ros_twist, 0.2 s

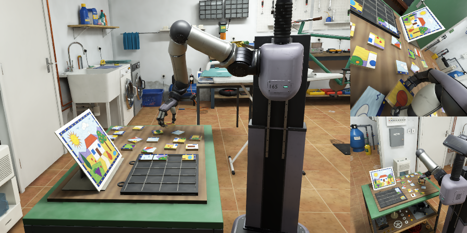R 116 -481 866, 2 -1 -100, 82 -57 2, 45, tips 13 9 105, 20 67 105, 6 67 105, -8 35 47. Base. Camera 1337 -6 1266, -91 -32 -27, -33 94 -4

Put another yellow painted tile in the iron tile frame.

twist: {linear: {x: 0.158, y: 0.096, z: -0.001}, angular: {x: -0.03, y: -0.02, z: 1.25}}
gripper: {position: 0.031}
thumb: {thumb_x: 0.000, thumb_y: 0.000, thumb_z: 0.000}
index: {index_x: 0.000, index_y: 0.000, index_z: 0.000}
middle: {middle_x: 0.000, middle_y: 0.000, middle_z: 0.000}
ring: {ring_x: 0.000, ring_y: 0.005, ring_z: -0.006}
cmd_vel: {linear: {x: 0.000, y: 0.000}, angular: {z: 0.00}}
